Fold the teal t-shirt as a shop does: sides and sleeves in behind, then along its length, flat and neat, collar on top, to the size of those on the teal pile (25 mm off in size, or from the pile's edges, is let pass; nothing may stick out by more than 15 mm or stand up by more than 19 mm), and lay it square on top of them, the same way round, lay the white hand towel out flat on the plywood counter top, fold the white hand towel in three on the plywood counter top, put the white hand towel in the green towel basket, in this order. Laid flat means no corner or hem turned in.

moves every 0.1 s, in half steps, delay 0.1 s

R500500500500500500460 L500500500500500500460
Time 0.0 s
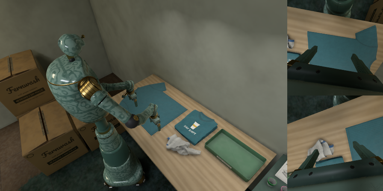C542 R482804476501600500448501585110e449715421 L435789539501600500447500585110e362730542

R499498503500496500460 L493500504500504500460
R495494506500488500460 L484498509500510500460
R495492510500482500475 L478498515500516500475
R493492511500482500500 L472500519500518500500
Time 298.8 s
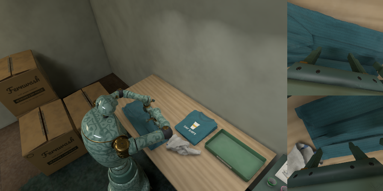C542 R483836497500600500454500589085e498761432 L463836541500600500546500411085e396781574

B500547500
B501551500
B501554500
B500555500
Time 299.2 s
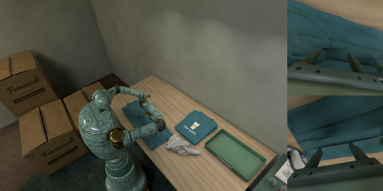C542 R472836516500600500454500589085e487761451 L452836560500600500546500411085e385781593

B500555500
B500554501
B500550501
B500544500
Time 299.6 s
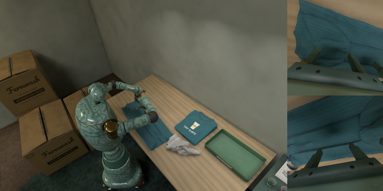C542 R460836537500600500454500589085e475761472 L440836581500600500547500412085e373781614

B500539500
B500532500
B500524500
B501515500
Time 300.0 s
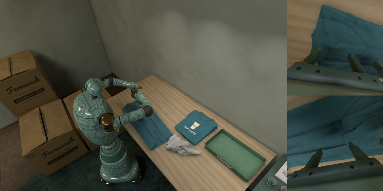C542 R451836551500600500454500589085e467761484 L431836595500600500547500412085e366781626

hold
hold
hold
hold
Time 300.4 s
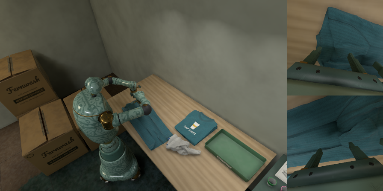C542 R451836553500600500454500589085e467761486 L431836596500600500547500412085e365781628

hold
hold
hold
R502498493500492500460 L499498496500492500460
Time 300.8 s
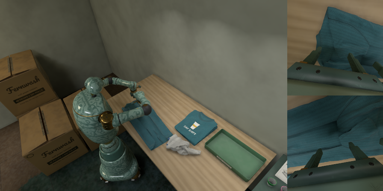C542 R451836553500600500454500589085e467761486 L431836596500600500547500412085e365781628

R505496488500486500460 L496496495500486500460
R506496486500482500464 L498496494500482500460
R507496483500478500500 L498496492500478500477
R507496483500476500500 L497494490500476500500
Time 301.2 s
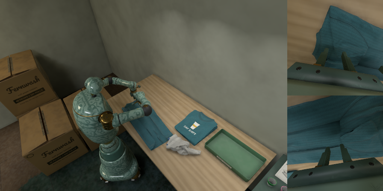C542 R452835551500600500444500583030e468762482 L430835596500600500556500417031e365780628

R509494481500474500500 L497494490500474500500
R508494479500472500500 L497494490500472500500
R509494476500470500500 L495494491500470500500
R511494476500468500500 L495494491500468500500
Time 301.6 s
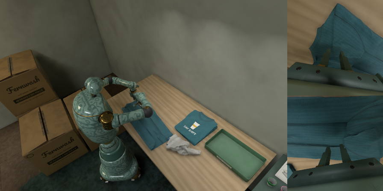C542 R454834546500600500428500570030e470762477 L430834594500600500572500431030e366779628

R513494475500468500500 L496494489502468499500
R511494474500466500500 L496492489502466499500
R511494474500464500500 L496492489500464500500
R513494473500464500500 L495492489500464500500
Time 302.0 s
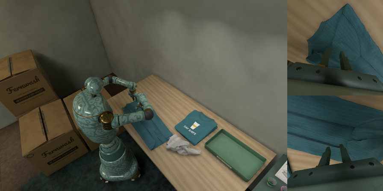C542 R457833541500600500413500549030e471762471 L429833591500600500588500452030e367777628

R515494472500464500500 L496492489500464500500
R513492473500464500500 L496494489500464500500
R513492473500464500500 L496494489500464500500
R513494473500464500500 L495492489500464500500
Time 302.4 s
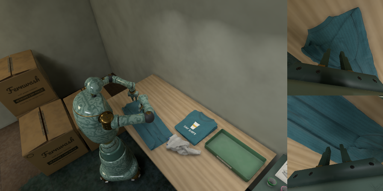C542 R460831535500600500403500522030e472763464 L428832589500600500598500478030e368774629

R511494474500464500500 L495492489500464500500
R513494473500466500500 L495494489500466500500
R513494473500466500500 L496494489500468500500
R511494476500468500500 L497492490500468500500
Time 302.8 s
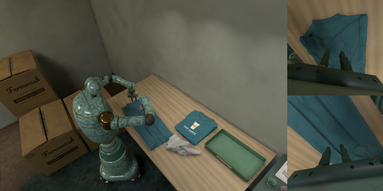C542 R462830529500600500400500495030e472764457 L427830586500600500600500505030e369772629

R510494478500470500500 L497492490500470500500
R508494479500472500500 L497494490500472500500
R508494479500472500500 L495496491500472500500
R509496481500476500500 L496496493500476500500
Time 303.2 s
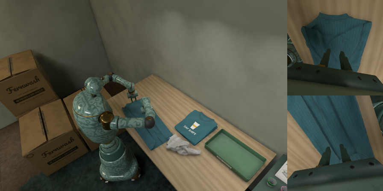C542 R465829524500600500404500472030e472764452 L427829584500600500596500528030e370770629

R507496483500478500500 L498494494500478500500
R506496486500480500500 L498494494500480500500
R505496488500484500500 L498496494500484500500
R502498493499492498500 L497498497500492500500
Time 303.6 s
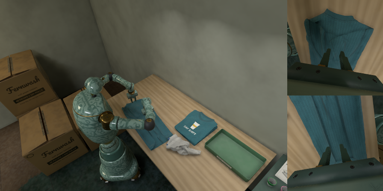C542 R466828520499600500410500457030e471764449 L426828583500600500590500543030e370768629

hold
R500498500500500500500
hold
L499500498
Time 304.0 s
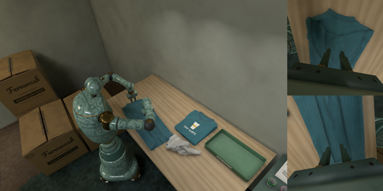C542 R467828520500600500411500455030e471764448 L426828583500600500589500545030e370768629

hold
hold
L499516498
L501534497
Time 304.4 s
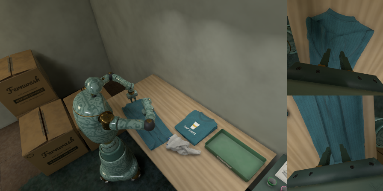C542 R467828520500600500411500455030e471764448 L426830583500600500589500545030e370769629

L501546497
L501552496
L501554496500498500500
L501554496
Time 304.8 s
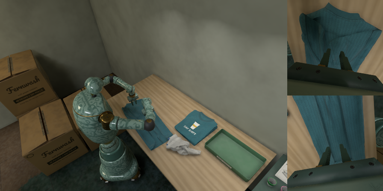C542 R467828520500600500411500455030e471764448 L427841582500600500589500546030e370776626

L501552496
L499548498
L499540498
L499536498
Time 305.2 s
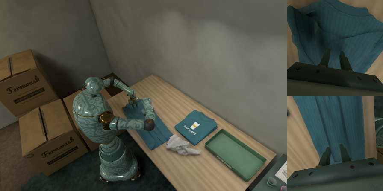C542 R467828520500600500411500455030e471764448 L427852581500600500589500546030e370783624

L500528500
L498522501
L500516500
L499510498
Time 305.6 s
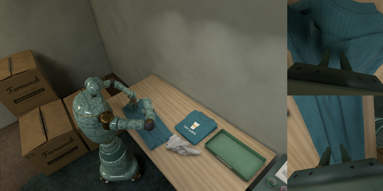C542 R467828520500600500411500455030e471764448 L427857582500600500589500546030e370786623

L499504498
hold
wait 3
L498500501500500500497
hold
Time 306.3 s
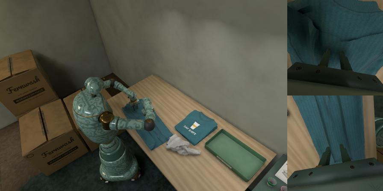C542 R467828520500600500411500455030e471764448 L427858581500600500589500546028e370786623

L500502500500500500497
hold
L499500498500500500497
hold
